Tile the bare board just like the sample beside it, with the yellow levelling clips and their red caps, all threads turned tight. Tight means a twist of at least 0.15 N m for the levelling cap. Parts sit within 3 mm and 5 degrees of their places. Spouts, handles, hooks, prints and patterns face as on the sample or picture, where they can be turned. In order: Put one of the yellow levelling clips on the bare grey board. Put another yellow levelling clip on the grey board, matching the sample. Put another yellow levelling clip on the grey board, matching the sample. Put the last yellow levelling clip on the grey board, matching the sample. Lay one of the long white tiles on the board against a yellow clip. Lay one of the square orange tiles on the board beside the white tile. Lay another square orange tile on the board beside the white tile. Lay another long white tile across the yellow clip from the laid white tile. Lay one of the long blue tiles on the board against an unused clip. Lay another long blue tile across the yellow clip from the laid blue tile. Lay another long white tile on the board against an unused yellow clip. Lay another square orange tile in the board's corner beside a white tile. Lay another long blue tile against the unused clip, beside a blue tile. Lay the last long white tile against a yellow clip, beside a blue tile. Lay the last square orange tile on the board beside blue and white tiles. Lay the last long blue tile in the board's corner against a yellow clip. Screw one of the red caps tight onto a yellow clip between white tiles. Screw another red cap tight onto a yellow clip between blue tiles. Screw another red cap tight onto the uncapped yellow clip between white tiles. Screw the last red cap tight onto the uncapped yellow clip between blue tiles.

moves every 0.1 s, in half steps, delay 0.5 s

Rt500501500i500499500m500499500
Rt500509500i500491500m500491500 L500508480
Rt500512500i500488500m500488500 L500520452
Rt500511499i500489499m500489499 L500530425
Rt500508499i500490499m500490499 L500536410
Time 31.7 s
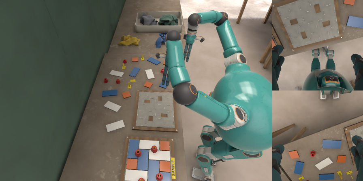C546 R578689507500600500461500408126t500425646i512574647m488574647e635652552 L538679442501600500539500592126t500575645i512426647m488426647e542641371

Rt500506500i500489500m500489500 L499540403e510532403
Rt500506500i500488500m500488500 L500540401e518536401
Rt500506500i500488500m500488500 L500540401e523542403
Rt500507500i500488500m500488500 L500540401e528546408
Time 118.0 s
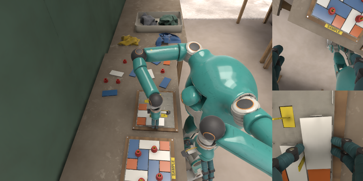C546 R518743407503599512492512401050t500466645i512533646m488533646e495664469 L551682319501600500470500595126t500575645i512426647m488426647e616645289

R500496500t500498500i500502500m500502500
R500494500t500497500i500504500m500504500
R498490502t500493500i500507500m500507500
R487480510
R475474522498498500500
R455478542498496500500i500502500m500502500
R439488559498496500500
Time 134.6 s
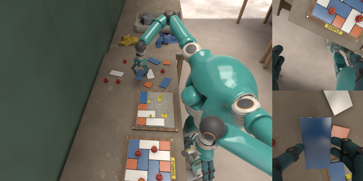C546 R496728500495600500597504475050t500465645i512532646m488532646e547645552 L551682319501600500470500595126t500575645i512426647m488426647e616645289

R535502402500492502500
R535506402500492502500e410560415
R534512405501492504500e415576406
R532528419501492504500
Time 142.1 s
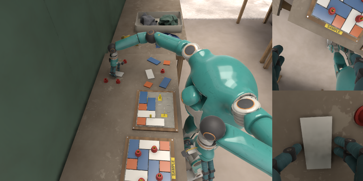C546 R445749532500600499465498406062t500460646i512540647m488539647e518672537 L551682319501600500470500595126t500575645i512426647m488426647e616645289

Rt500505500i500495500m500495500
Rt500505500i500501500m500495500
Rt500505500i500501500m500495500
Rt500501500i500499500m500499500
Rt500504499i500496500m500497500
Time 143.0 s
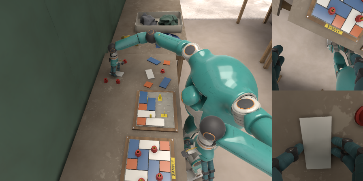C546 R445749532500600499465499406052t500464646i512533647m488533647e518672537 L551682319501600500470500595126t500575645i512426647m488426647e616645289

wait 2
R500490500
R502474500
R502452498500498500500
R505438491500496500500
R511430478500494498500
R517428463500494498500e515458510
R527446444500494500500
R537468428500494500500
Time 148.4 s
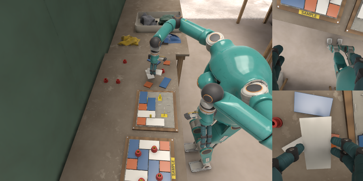C546 R522723502500600499472499404050t500465645i512533647m488533646e563662566 L561682354501600500490500599126t500575645i512426647m488426647e618645311

R527500395500490500500
R526510398500490500500e463506407
R525524407500490500500
R516548437498492501500
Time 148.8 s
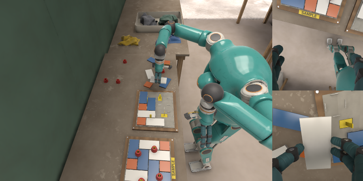C546 R529723479500600499479499402050t500465645i512533647m488533646e550666551 L561682354501600500490500599126t500575645i512426647m488426647e618645311

R507570472498494501500
R502568493
R500552500
R500528500
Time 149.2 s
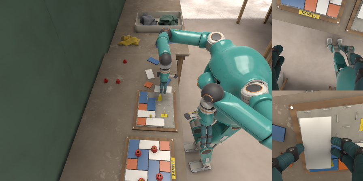C546 R535724456500600499487499401050t500465645i512533647m488533647e540668531 L561682354501600500490500599126t500575645i512426647m488426647e618645311

R500508500
hold
R501500502
hold
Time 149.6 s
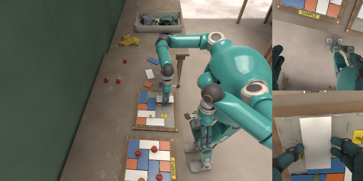C546 R537736447500600499491499400050t500465645i512533647m488533646e538675523 L561682354501600500490500599126t500575645i512426647m488426647e618645311

hold
R496504508
R494508515499500498500
R496512512
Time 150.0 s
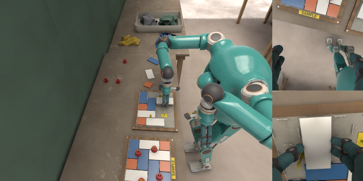C546 R537740447499600499491498400050t500465645i512533647m488533646e538677523 L561682354501600500490500599126t500575645i512426647m488426647e618645311

R499512504
R501512502
R501508502
R500506500
hold
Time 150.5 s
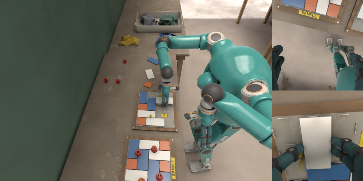C546 R536741449500600498491498400050t500465645i512533647m488533646e539678525 L561682354501600500490500599126t500575645i512426647m488426647e618645311

R500500500
hold
hold
Rt500504499i500496499m500496499
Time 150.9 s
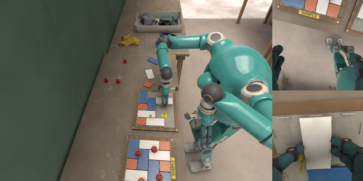C546 R536744450500600498491498400050t500465645i512533647m488533646e539679526 L561682354501600500490500599126t500575645i512426647m488426647e618645311

Rt500501500i500499500m500499500
R500498500t500499500i500502500m500502500
Rt500498500i500503500m500503500
R500494500t500496500i500504500m500504500
R501488502t500493500i500507500m500507500
R501472510t500495500
R503460522
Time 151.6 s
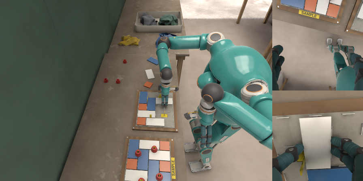C546 R536744450500600498491498400051t500464645i512533646m488533646e539680526 L561682354501600500490500599126t500575645i512426647m488426647e618645311

R509462550500502500500i500502500
R512470578500504500500
R514480595e536472591
R514488601500504500500
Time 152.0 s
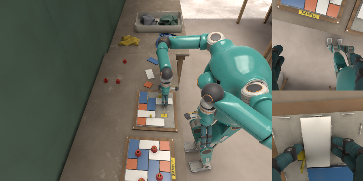C546 R536742450500600498491498400060t500460645i512537647m488537647e539679526 L561682354501600500490500599126t500575645i512426647m488426647e618645311

R517494604501504497500
R516496602
R515498603502504499500
R516500602
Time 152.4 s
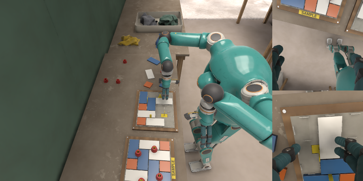C546 R538735460500600498490498401066t500458645i512541647m488541647e542674536 L561682354501600500490500599126t500575645i512426647m488426647e618645311

R517500604500504500500
R515500603
R515500603502502499500
R516500602502504499500
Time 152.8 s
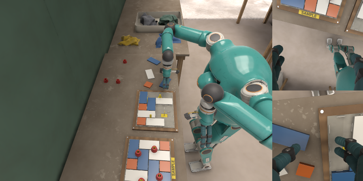C546 R541733482500600498488498401066t500458645i512541647m488541647e554669557 L561682354501600500490500599126t500575645i512426647m488426647e618645311

R516498602
R515498605500504500500
R515502605500504500500
R516504602
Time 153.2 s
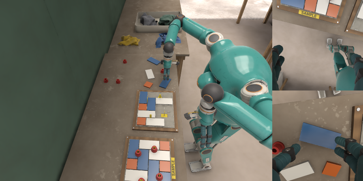C546 R544733505500600498485498401066t500458645i512541647m488541647e574662574 L561682354501600500490500599126t500575645i512426647m488426647e618645311

R516508602502504499500
R516512600
R514520590500502500500
R512526576500502500500
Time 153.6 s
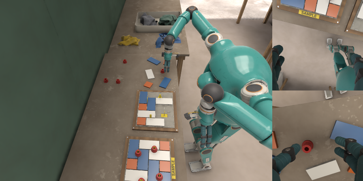C546 R547733528500600499483499402066t500458645i512541647m488541647e595651582 L561682354501600500490500599126t500575645i512426647m488426647e618645311

R508532554
R503534533503502501500
R501524515
hold
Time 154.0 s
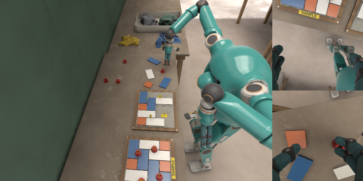C546 R551735550500600499480499402066t500458645i512541647m488541647e610641582 L561682354501600500490500599126t500575645i512426647m488426647e618645311

hold
hold
hold
hold
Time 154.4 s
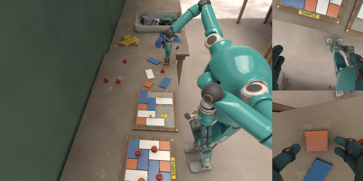C546 R553741562500600499479499402066t500458645i512541647m488541647e612640581 L561682354501600500490500599126t500575645i512426647m488426647e618645311

hold
R499500498
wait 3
R496510501499500496500t500503500i500498500m500498500
R494520500498500494500t500506500i500495500m500495500
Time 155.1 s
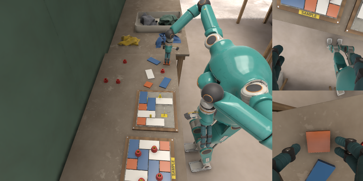C546 R553742563499600500478500402066t500458645i512541647m488541647e611640581 L561682354501600500490500599126t500575645i512426647m488426647e618645311

R496526499t500502500i500498500m500498500
R498526501499500498500t500499500
R500520500i500501500m500501500
R500514500i500501500m500501500
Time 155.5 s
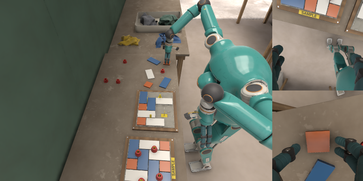C546 R552743563500600500478500402066t500458645i512541647m488541647e611641581 L561682354501600500490500599126t500575645i512426647m488426647e618645311

Rm500501500
hold
hold
Rt500505500i500495500m500495500
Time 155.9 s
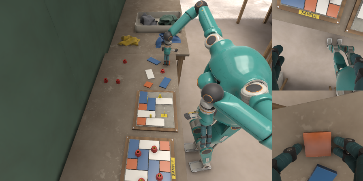C546 R552748562502600498478499402061t500460645i512538647m488538647e608644582 L561682354501600500490500599126t500575645i512426647m488426647e618645311

hold
Rt500505500i500495500
Rt500505500i500495500m500495500
Rt500505500i500495500
Rt500501500i500495500m500495501
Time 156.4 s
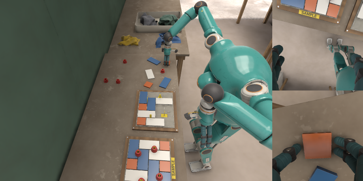C546 R552749562502600498479499402062t500460645i512539647m488539646e607645582 L561682354501600500490500599126t500575645i512426647m488426647e618645311

Rt500499500i500500499
Ri500501500m500495500
Ri500501500m500495500
hold
Rt500502500i500498500m500499500
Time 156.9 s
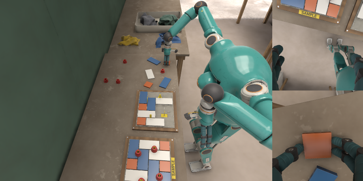C546 R552749562502600498479499402053t500465646i512534647m488535646e607645582 L561682354501600500490500599126t500575645i512426647m488426647e618645311

Rt500506499i500496499m500496499
Rt500509498i500493499m500493499
Rt500509498m500492499
Rt500509499i500493499m500492499
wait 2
R501488497500504500500
R501472491500510500500
R496462470500518500500
R495464443500526500500
R493472424502534499500
